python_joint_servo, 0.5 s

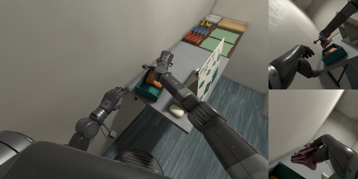R joints 56 -2 -61 45 -45 -48 95, 741 -28 955, 75 -10 -65, 64 -8 76, 2, tips 12 40 123, 27 54 126, 3 59 127, -13 52 122, -27 51 109. L joints -30 8 -1 135 32 -23 -25, 359 159 932, 69 -21 -69, -66 20 -72, 62, tips 15 -8 125, 21 -86 126, 4 -86 125, -13 -86 122, -27 -88 109. Torso joints 346. Base. Head 14 52. Camera 68 19 1430, 59 15 -80, 24 -97 0
right.servo_j([0.974, -0.026, -1.064, 0.794, -0.787, -0.833, 1.657])
right.gripper.move(0.002)
right.move_thumb(0.012, 0.040, 0.123)
right.move_index(0.027, 0.054, 0.126)
right.move_middle(0.003, 0.059, 0.127)
right.move_ring(-0.013, 0.052, 0.122)
right.move_little(-0.027, 0.051, 0.109)
left.servo_j([-0.528, 0.146, -0.025, 2.362, 0.566, -0.405, -0.438])
left.gripper.move(0.062)
left.move_thumb(0.015, -0.008, 0.125)
left.move_index(0.021, -0.086, 0.126)
left.move_middle(0.004, -0.086, 0.125)
left.move_ring(-0.013, -0.086, 0.122)
left.move_little(-0.027, -0.088, 0.109)
torso.move(0.346)
base.move(0.000, 0.000, 0.000)
head.move(0.245, 0.909)

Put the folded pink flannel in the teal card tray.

right.servo_j([0.947, -0.008, -1.171, 0.818, -0.759, -0.889, 1.729])
right.gripper.move(0.000)
right.move_thumb(0.019, 0.073, 0.107)
right.move_index(0.019, 0.036, 0.117)
right.move_middle(0.005, 0.047, 0.121)
right.move_ring(-0.013, 0.049, 0.121)
left.servo_j([-0.528, 0.147, -0.025, 2.361, 0.567, -0.402, -0.439])
